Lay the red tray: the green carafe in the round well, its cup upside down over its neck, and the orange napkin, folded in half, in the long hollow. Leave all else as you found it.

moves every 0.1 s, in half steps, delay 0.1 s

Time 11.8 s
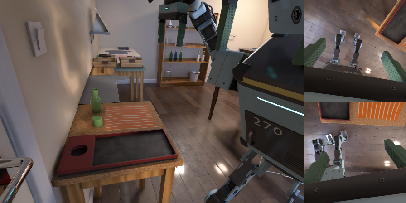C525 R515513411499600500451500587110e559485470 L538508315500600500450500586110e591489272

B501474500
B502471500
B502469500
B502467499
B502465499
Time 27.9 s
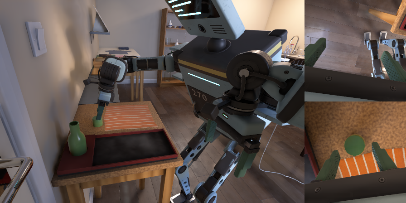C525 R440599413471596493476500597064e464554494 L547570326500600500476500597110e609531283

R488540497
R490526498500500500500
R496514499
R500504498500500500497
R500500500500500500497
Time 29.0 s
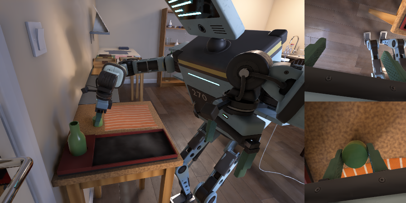C525 R438607413472596493475500597045e465558493 L547570326500600500476500597110e609531283

R498470491
R500444484
R499422477e488462474
R498404473e487452468
R501400471e489452462
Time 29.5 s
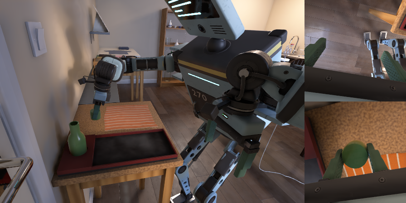C525 R438593409472596493476500597045e463553489 L547570326500600500476500597110e609531283

R500396467
R499400463
R498416442
R499436419e500448414
R499466403e507448405
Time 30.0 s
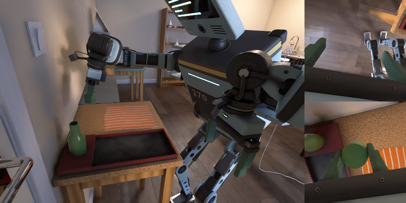C525 R437567394473596493476500597045e461537470 L547570326500600500476500597110e609531283

R497486394e514462399
R498498390
R499500395
R499514411
R498522432
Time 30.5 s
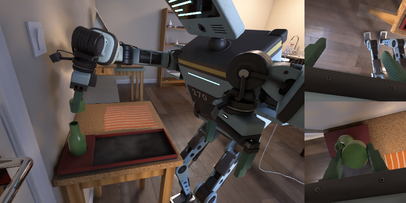C525 R437565369472596493476500597045e466532448 L547570326500600500476500597110e609531283

R497528460
R498530483
R499520496
hold
hold
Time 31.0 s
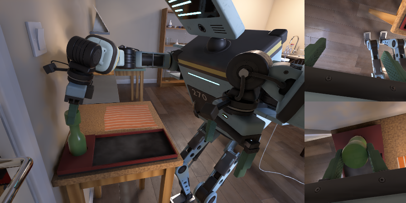C525 R437571361472596493475500597045e470534438 L547570326500600500476500597110e609531283

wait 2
R501504502
R501508502
R500510500
R500510498
R502510499
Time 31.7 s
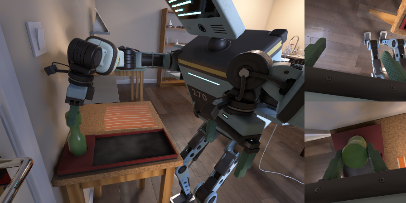C525 R437573361472596493476500597045e470535439 L547570326500600500476500597110e609531283

R502510500
R500512502
R500512500
R500512500
R500512500
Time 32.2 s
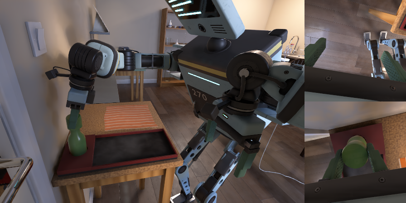C525 R437576361472596493475500597045e469537439 L547570326500600500476500597110e609531283

R500512500
R500510500
R500510500
R500510500
R500512500
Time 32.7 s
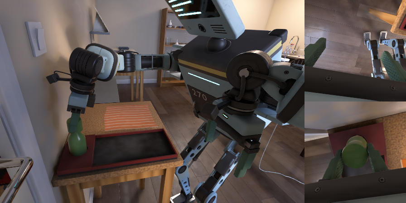C525 R438579361472596493475500597045e469539439 L547570326500600500476500597110e609531283

R500512500
R500512500
R500512500
R500500500
hold
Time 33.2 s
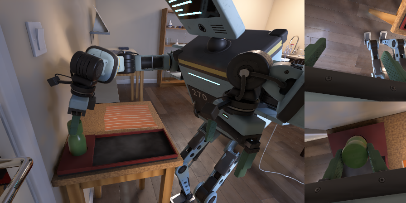C525 R438581361471596493476500597045e469540439 L547570326500600500476500597110e609531283

hold
hold
R500500500
hold
R500500500500500500522 L500500502500500500497
L495502513
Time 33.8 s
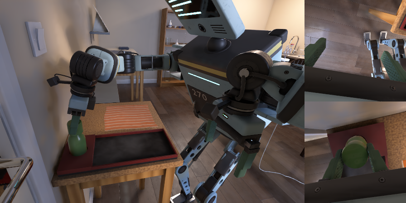C525 R437581361472596493475500597046e469540439 L547570326500600500476500597109e609531283

R500498500 L487504530500500500491
R502488500 L474506555
R507474504 L466508578500502500489
R515454506 L460510595
R519442513500500498500 L457510599500502500490e385476532
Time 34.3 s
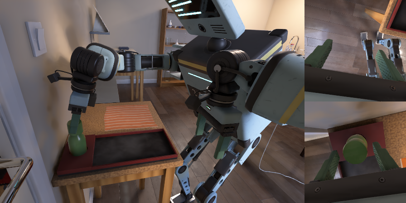C525 R439577362472596493475500597067e469539440 L541572340500600500477500597087e596529284

R526448535502500490500 L457510601
R530470561504502483500 L457510601500500500489
R532496582506502477500e476494564 L456512603
R533518592509504471497e477492579 L457512601502502500489
R533532594507504471500e479500585 L457512601
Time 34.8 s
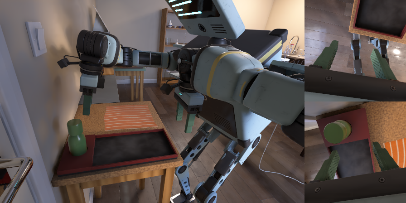C525 R446569376485599496477500597067e465535449 L529575367500600499477501597059e564524296

R530544590506502475482e484508584 L457514601502502500492
R524558580504502484500e488518582 L455520598
R520570569502502492486e493532572 L458530597500500500493
R517572556 L458538595
R513564546500500498496 L462544589501500502494
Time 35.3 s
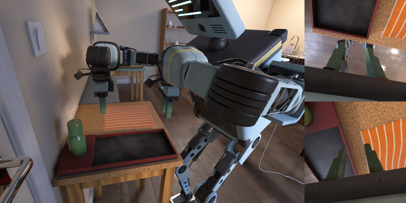C525 R453583397500600500479500598036e461538471 L517581395501600500478501598040e540525318

R509544531 L464544582
R506526518 L467540574
R502512509 L475530554500500500500
L484518531e489506530
L493508513e497496514
